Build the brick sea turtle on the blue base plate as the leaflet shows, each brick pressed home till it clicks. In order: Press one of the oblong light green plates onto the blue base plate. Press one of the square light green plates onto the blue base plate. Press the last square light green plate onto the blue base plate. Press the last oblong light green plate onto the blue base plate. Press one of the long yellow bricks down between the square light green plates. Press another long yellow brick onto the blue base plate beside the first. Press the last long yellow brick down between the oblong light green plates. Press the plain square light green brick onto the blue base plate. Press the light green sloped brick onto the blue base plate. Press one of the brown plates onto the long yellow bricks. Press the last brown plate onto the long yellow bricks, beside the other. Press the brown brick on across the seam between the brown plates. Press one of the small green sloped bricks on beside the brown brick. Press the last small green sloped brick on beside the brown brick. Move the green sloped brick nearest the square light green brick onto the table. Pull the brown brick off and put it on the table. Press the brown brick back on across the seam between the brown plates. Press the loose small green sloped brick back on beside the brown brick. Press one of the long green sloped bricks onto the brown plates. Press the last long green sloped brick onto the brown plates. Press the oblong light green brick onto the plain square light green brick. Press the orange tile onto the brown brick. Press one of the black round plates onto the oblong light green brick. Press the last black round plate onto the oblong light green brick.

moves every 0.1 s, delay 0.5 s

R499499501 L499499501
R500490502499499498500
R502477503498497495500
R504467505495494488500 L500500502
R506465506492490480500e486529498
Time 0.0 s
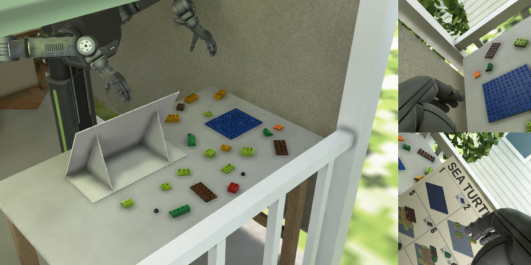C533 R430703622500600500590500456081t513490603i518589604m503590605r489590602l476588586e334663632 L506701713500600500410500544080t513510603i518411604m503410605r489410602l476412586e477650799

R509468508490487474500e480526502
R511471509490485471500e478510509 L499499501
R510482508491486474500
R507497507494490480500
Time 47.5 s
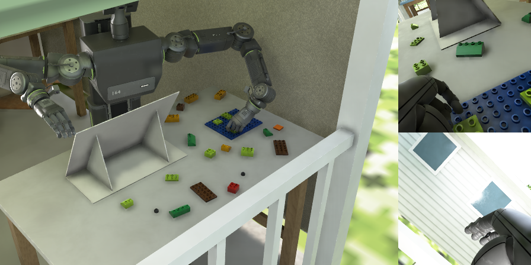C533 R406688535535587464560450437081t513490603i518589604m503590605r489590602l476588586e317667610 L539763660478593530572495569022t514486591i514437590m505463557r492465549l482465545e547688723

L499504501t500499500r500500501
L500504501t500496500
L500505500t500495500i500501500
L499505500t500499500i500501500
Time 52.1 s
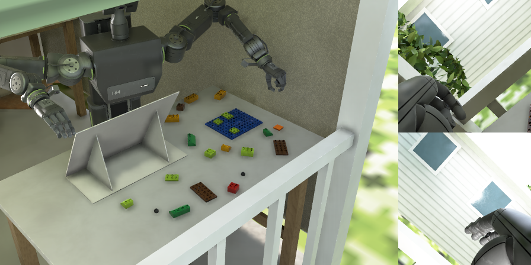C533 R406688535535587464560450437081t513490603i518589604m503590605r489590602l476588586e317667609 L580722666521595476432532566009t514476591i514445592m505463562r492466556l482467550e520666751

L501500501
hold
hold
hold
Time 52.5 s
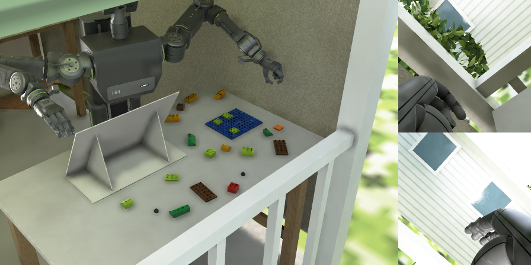C533 R406688535535587464560450437081t513490603i518589604m503590605r489590602l476588586e317667610 L581723681528594479424535555009t514476591i514445592m505463562r492466556l482467550e506668759

R499500500
R499500499
hold
hold
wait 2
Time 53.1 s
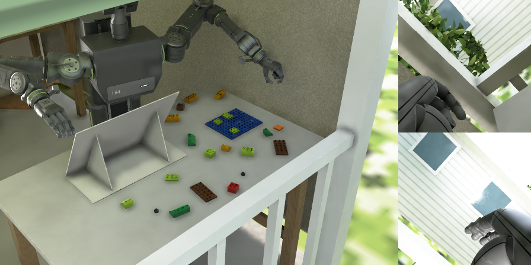C533 R406688535535587464560450437081t513490603i518589604m503590605r489590602l476588586e317667610 L582723682528594480424534555009t514476591i514445592m505463562r492466556l482467550e506669759

R501500500502500497500
R502500500506501494500
R504500500511502488500
R506499500516503483500
R509498499521504478500
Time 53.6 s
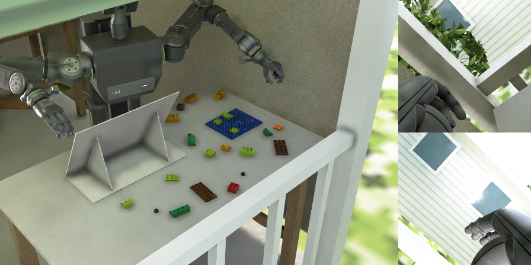C533 R406688535535587464560450437081t513490603i518589604m503590605r489590602l476588586e317667609 L582723681528594480424534555009t514476591i514445592m505463562r492466556l482467550e506669759

R511496498526505473500
R511493495531506468500
R511489493535507462500
R511485489540508458500
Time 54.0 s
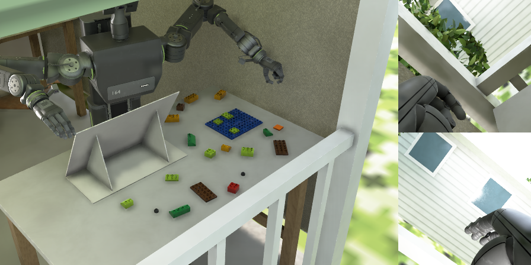C533 R407688535545585473552451430081t513490603i518589604m503590605r489590602l476588586e317669609 L582723681528594480424534555009t514476591i514445592m505463562r492466556l482467550e506669759

R509482484544509455500
R506480477549509452500
R502480469553509448500
R497481461556510446500
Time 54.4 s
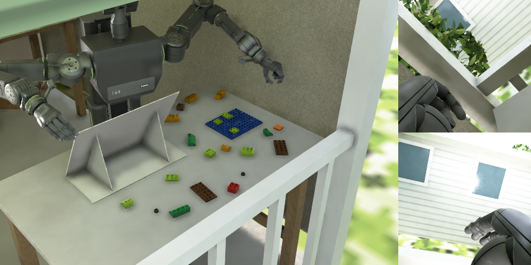C533 R412686535569572494534461414081t513490603i518589604m503590605r489590602l476588586e317672606 L582723681528594480424534555009t514476591i514445592m505463562r492466556l482467550e506669759

R493486454559510444500
R489493447563510443500
R486503442565510441500e516520478 Le500501500
R485515440567509441500e517517478
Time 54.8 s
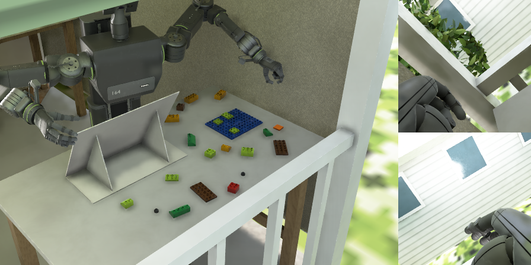C533 R416677528598512513512510401081t513490603i518589604m503590605r489590602l476588586e320680599 L582723681528594480424534555009t514476591i514445592m505463562r492466556l482467550e506669759

R486528440569509441500
R489540443570509442500
R495551448570509443500
R502558456569509444500
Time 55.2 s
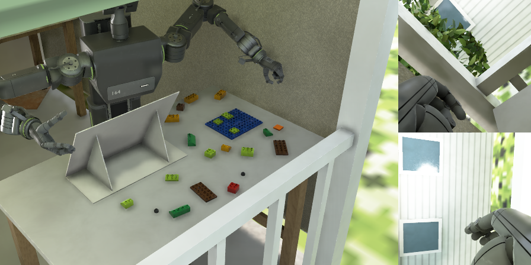C533 R412671508582445483530565430081t513490603i518589604m503590605r489590602l476588586e325688592 L582723681528594480424534555009t514476591i514445592m505463562r492466556l482467550e506669759

R510563466568509445500e527510478
R517564477567509447500e528508478
R524561487565508450500e527506481
R531555496563508452500e528503481
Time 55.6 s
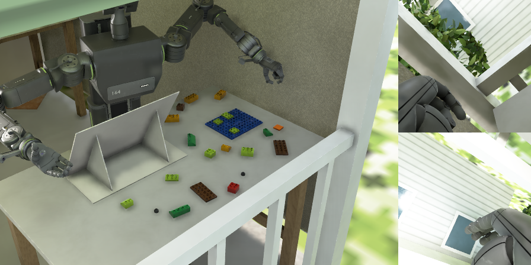C533 R407681488537439430571567479081t513490603i518589604m503590605r489590602l476588586e330692585 L582723681528594480424534555009t514476591i514445592m505463562r492466556l482467550e506669759

R535547503560508454500e528501482
R538538508557508457500e527501485
R539529512553508461500e527500485
R539520513549507464500e526499487
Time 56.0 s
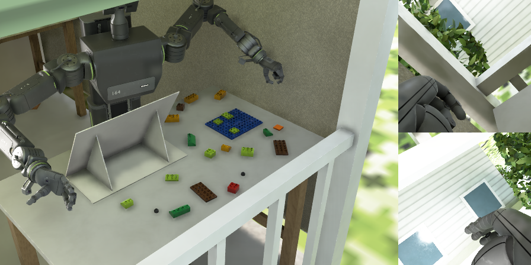C533 R411709474505511401600503505081t513490603i518589604m503590605r489590602l476588586e342697576 L582723681528594480424534555009t514476591i514445592m505463562r492466556l482467550e506669759

R537512514545507467500e524497488
R535506513541506470500e522498491
R532500512536505473500e520498492
R528497510531505477500e518498493
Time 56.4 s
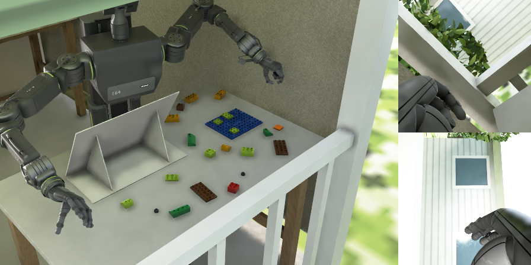C533 R424726477519569430587455479081t513490603i518589604m503590605r489590602l476588586e352697570 L582723681528594480424534555009t514476591i514445592m505463562r492466556l482467550e506669759

R523494509526504481500e515497494
R518494507522503484500e513496495
R515493506517502487500
R510495504512502491500
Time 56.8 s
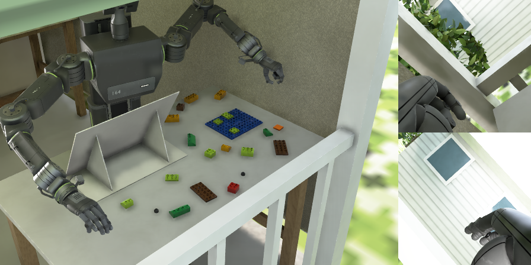C533 R438730482545584469564446446081t513490603i518589604m503590605r489590602l476588586e360696567 L582723681528594480424534555009t514476591i514445592m505463562r492466556l482467550e506669759

R506496503507501494500
hold
hold
hold
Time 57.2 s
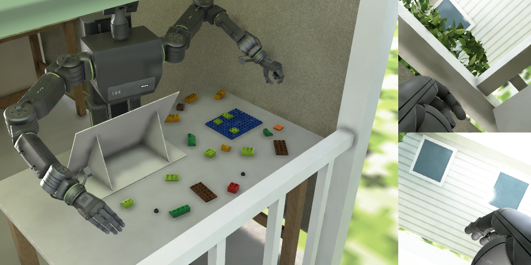C533 R446728485562578491550452428081t513490603i518589604m503590605r489590602l476588586e364695565 L582723681528594480424534555009t514476591i514445592m505463562r492466556l482467550e506669759

R497484506
R494467514
R488453530
R481448543
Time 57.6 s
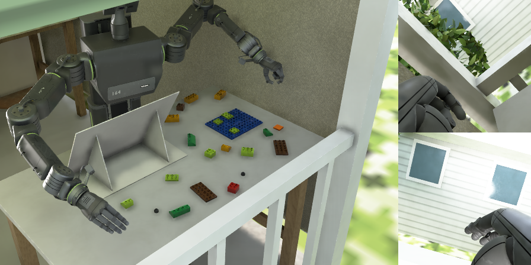C533 R448727486565575496547455425081t513490603i518589604m503590605r489590602l476588586e365695565 L582723681528594480424534555009t514476591i514445592m505463562r492466556l482467550e506669759

R477448553
R476449557
R476452560e454472534
R477456558e457489534
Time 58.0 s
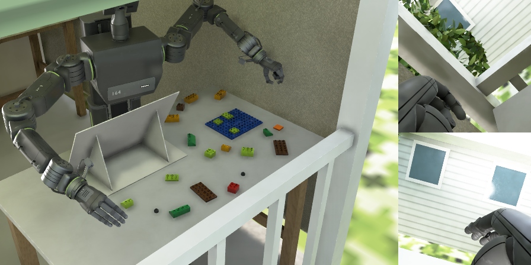C533 R447718490565575495547454425081t513490603i518589604m503590605r489590602l476588586e359689566 L582723681528594480424534555009t514476591i514445592m505463562r492466556l482467550e506669759

R481473548e467502527
R487492534
R493502519
hold
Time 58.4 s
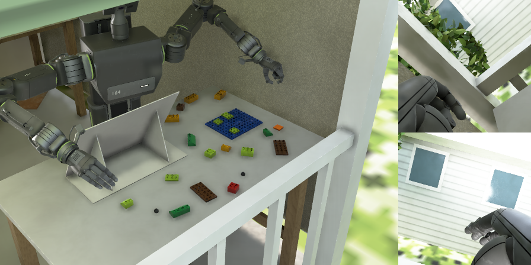C533 R438700509566575494547454425081t513490603i518589604m503590605r489590602l476588586e342674576 L582723681528594480424534555009t514476591i514445592m505463562r492466556l482467550e506669759

R500501503
hold
hold
hold
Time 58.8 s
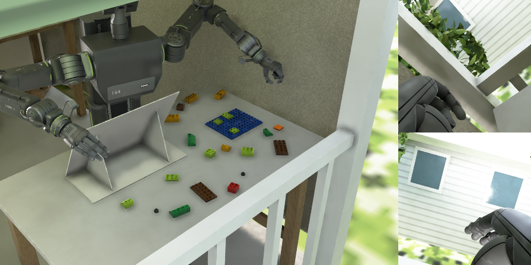C533 R433694522566575495547454425081t513490603i518589604m503590605r489590602l476588586e333674583 L582723682528594480424534555009t514476591i514445592m505463562r492466556l482467550e506669759

Ri499500500m500494500r500499500
Ri498500500m500472495r500483501l501493503
Ri496500500m501453477r501456489l503469505
Ri496500500m502456463r502447464l506449489
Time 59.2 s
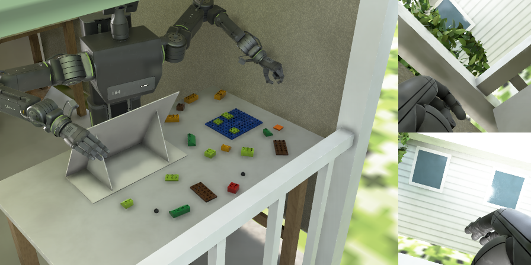C533 R433694523565575495547454425081t513490603i518589604m503590605r489590602l476588586e332675584 L582723681528594480424534555009t514476591i514445592m505463562r492466556l482467550e506669759

Rm502476466r502463455l505454464
Rr501487465l505477460
Rm500498493l501497475
Rm500499496r500500496l500500494
R499499501r500500499l500500498
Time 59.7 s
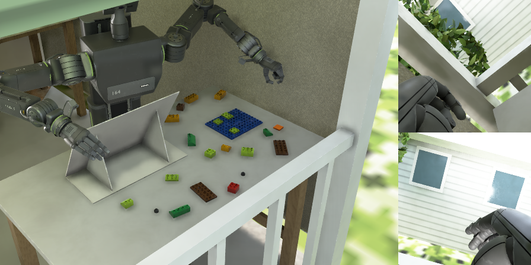C533 R433694523565575496547454425068t513490603i515589604m503551592r490558598l478568591e332675584 L582723681528594480424534555009t514476591i514445592m505463562r492466556l482467550e506669759

R499495501e500495500 L499495501e500495500
R499487501e500488500 L499487501e500488500
R499478501e500479500 L499478501e500479500
R499471501e500473500 L499471501e500472499
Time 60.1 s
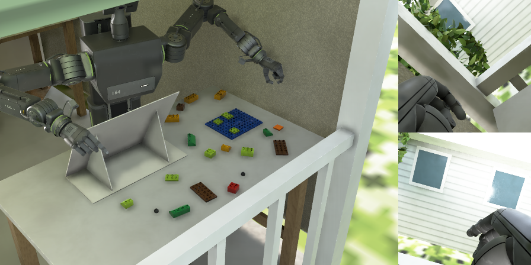C533 R433694523565575496547454425060t513489603i513588604m505537566r491534557l482533552e332675584 L582723681528594480424534555009t514476591i514445592m505463562r492466556l482467550e506669759

R499466501e500471500 L500466501e499467499
R500468501e501471500 L500468501e499468499
R500471501e500474500 L500472500e500472499
R500475501e500476500 L499475500e500475500
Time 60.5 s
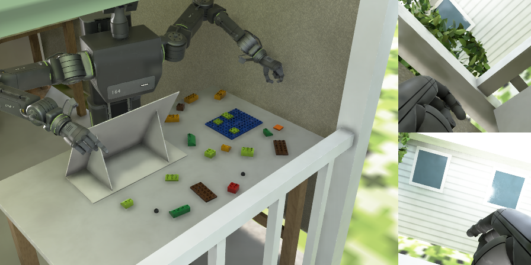C533 R433693523565575496547454425060t513489603i513588604m505536563r491533556l482533551e332674584 L582721681528594480424534555009t514476591i514445592m505463562r492466556l482467550e506667759

R499476501e500476500 L499476501e500477500
R499480501e500477500 L499480501e501481501
R499487501e500482500 L499488501e501488501
Le501495501
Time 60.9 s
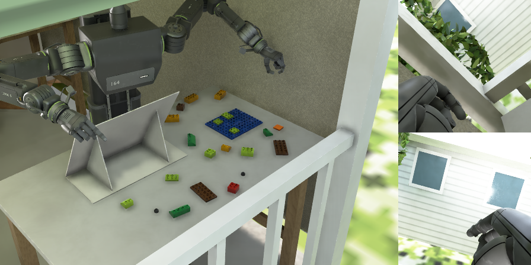C533 R433681523565575495547454425060t513489603i513588604m505536563r491533556l482533550e332662585 L582709681528594480424534555009t514476591i514445592m505463562r492466556l482467550e506654758

hold
hold
hold
B500500502
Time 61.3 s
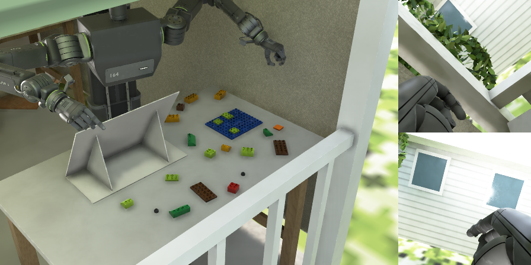C533 R433673523565575496547454425060t513489603i513588604m505536563r491533556l482533550e332654585 L582701681528594480424534555009t514476591i514445592m505463562r492466556l482467550e506647759

L500499501 B499498508
L500499501 B498495519
B496491531
B495489542
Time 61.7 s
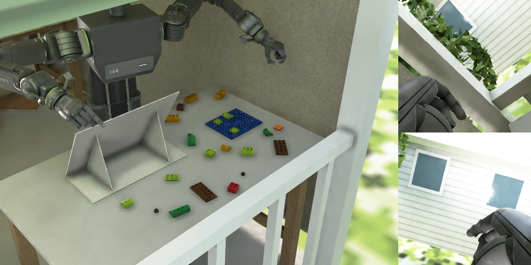C533 R433672523565575496547454425060t513489603i513588604m505536563r491533556l482533550e332653585 L582701681528594480424534555009t514476591i514445592m505463562r492466556l482467550e506647759

B494486552
B493484561
B493482568
B492481573
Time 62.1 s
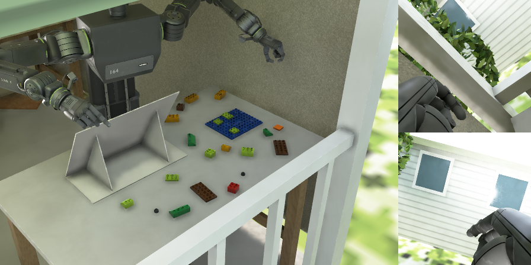C533 R440672524565576499551455427060t513489603i513588604m505536563r491533556l482533550e335653580 L580701689529594482421534551009t514476591i514445592m505463562r492466556l482467550e500646763

B492479577
B492479579
B492479580
B492479578
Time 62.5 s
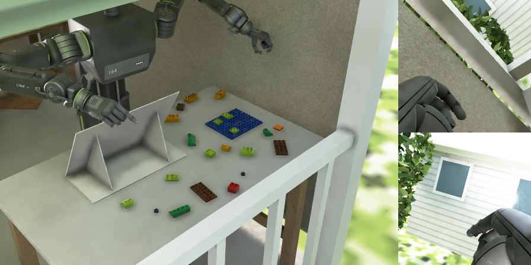C533 R456672527565575509562454436060t513489603i513588604m505536563r491533556l482533550e342653569 L570701712531594486414534539009t514476591i514445592m505463562r492466556l482467550e484646771

B492480575
B492482569
B493484562
B494485554
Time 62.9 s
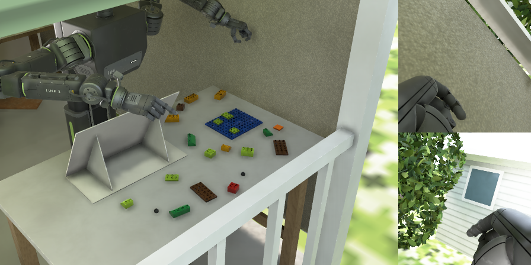C533 R483672539561575525576454454060t513489603i513588604m505536563r491533556l482533550e365653548 L546701746534594495407534515009t514476591i514445592m505463562r492466556l482467550e444646782

B495488545
B496491535
B497494523
B499497511
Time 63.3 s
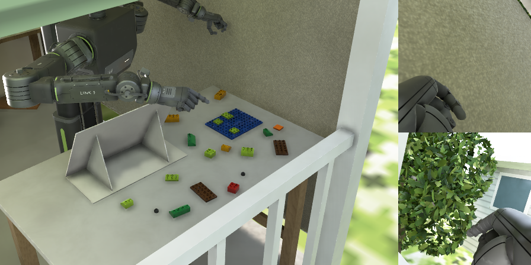C533 R501672551555575536583454469060t513489603i513588604m505536563r491533556l482533550e381653540 L524701767534594501406534498009t514476591i514445592m505463562r492466556l482467550e420646783

hold
hold
hold
hold
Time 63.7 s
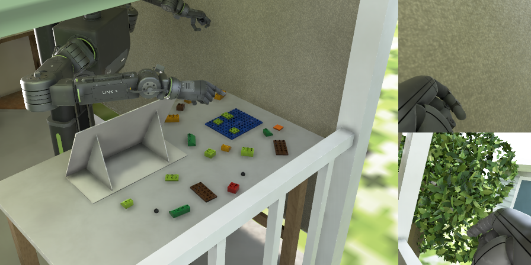C533 R512672561550575543587454480060t513489603i513588604m505536563r491533556l482533550e396653534 L506701778534594506407534486009t514476591i514445592m505463562r492466556l482467550e398646780

hold
R493494514500498501500t500504501i500496501
R488489530500494502500t500508501i500491498
R483491548499487503500t500511497i500488492
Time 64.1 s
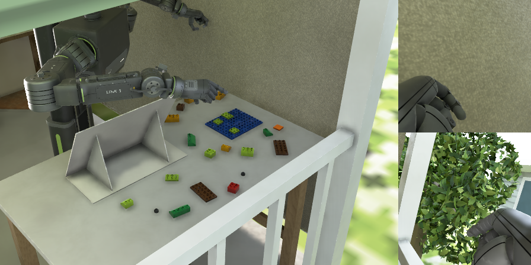C533 R512672562549576543587454480060t513489603i513588604m505536563r491533556l482533550e397653534 L506701779534594506407534485009t514476591i514445592m505463562r492466556l482467550e397646780

R479500557499481505500t500512491i500490489
R476518552498475507500t500512487i500491488
R476535540497472508500t500510489i500496494
R478549522496470508500t500504494i500496496
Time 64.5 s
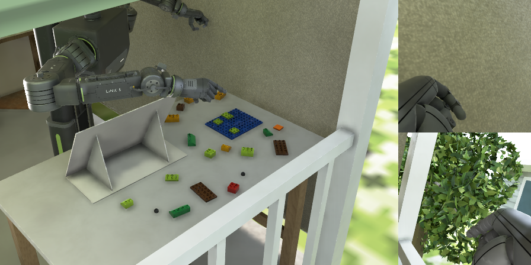C533 R510671566548576544588455482054t513493604i513583606m505536563r491533556l482533550e397652534 L506701779534594506407534485009t514476591i514445592m505463562r492466556l482467550e397646780

R480554509496468507500t500503498i500497499
R482555502496468507500t500503499i500497499m500500499
R483555500495467506500t500510498i501491498m500500498r500500498l500500498
R483555499494468506500t500502500i500498500m500500499r500500499l500500499
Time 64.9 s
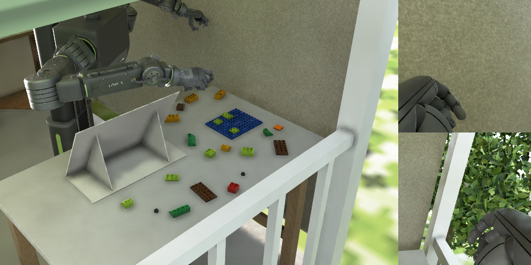C533 R503674583532580551592461503033t513507595i513570593m505536563r491533556l482533550e398652534 L505701779534594506407534485009t514476591i514445592m505463562r492466556l482467550e398646780

R483554499493468505500i500501500
R484554499492468505500m500500501r500500501l500500501e534510506
R483554499491468504500t500498500e537509508
R483555500491468503500e536510510
